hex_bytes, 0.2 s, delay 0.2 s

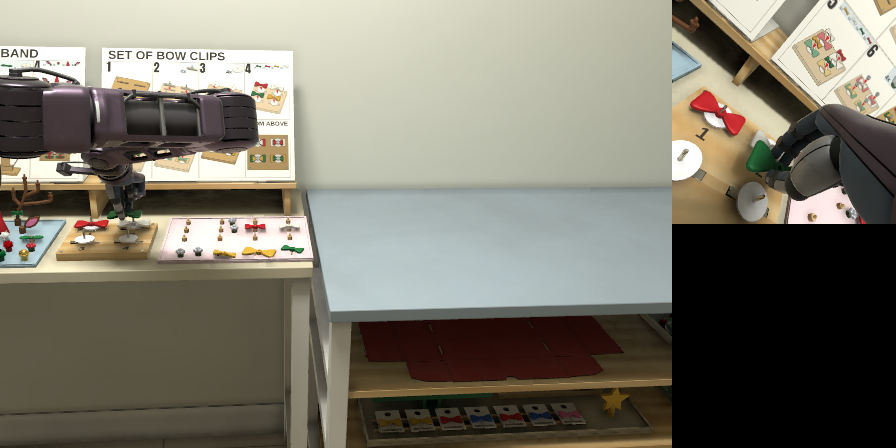R -407 504 1251, 1 99 10, -2 -10 99, 10, tips 13 27 104, 20 50 105, 6 49 105, -8 34 53, -18 33 48. Base. Camera 578, 1 38 92, 100 -3 0

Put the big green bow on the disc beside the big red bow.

91C7967E9800800800EAA800800800800800800800800800800800800800800800800800800
